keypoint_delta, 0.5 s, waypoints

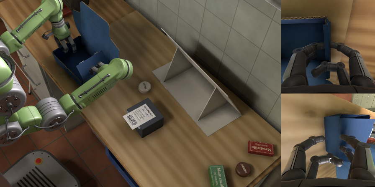R -183 1214 943, -41 80 44, -54 -60 59, 40, tips 19 -15 139, 18 41 147, -18 41 147, -18 22 98. L -364 1239 1152, 8 99 -6, -62 10 78, 4, tips 19 9 140, 18 -11 135, -18 -41 146, -18 -23 90. Base. Camera 1298, 0 82 58, 100 0 0

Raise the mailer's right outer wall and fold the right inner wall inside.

R460504545533515465519530479i500500500m500503500r500500500 L500509500501500492495501500t500486492i500515491m500500500r500504511 B500500500
